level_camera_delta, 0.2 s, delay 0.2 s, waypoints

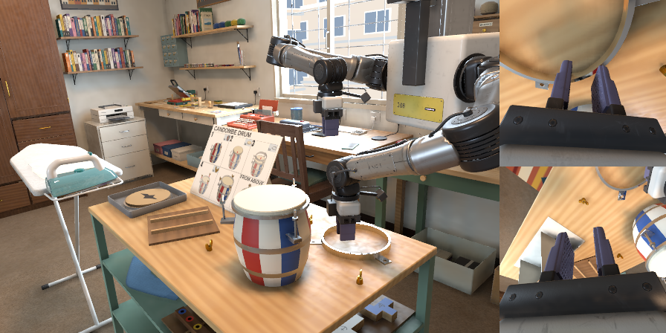R 225 233 1093, 0 100 0, 0 0 -100, 28. L 227 475 908, 1 100 0, 0 0 -100, 28. Base. Camera 536, -2 29 96, 100 7 0

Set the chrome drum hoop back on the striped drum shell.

R499500500 L499500500500500500500 B485542471
